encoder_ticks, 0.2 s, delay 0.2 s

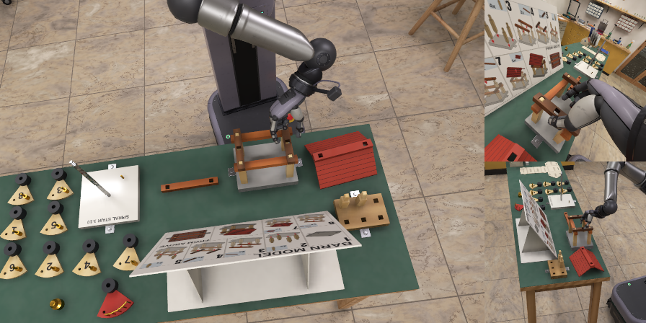R joints 129 7 54 94 96 93 -8, 525 -39 153, 45 -2 -89, -3 -100 1, 25, tips 13 13 105, 13 65 106, 6 36 62, -8 34 55. Torso joints 679. Base. Camera 946 -204 958, -44 5 -90, 29 95 -9
3517,2129,2658,3117,3140,3108,1953,25,13,13,105,13,65,106,6,36,62,-8,34,55,679,0,0,2048

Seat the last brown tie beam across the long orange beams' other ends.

3546,2203,2668,3217,3045,3031,1790,25,13,13,105,13,66,106,6,36,61,-8,34,55,679,0,0,2048
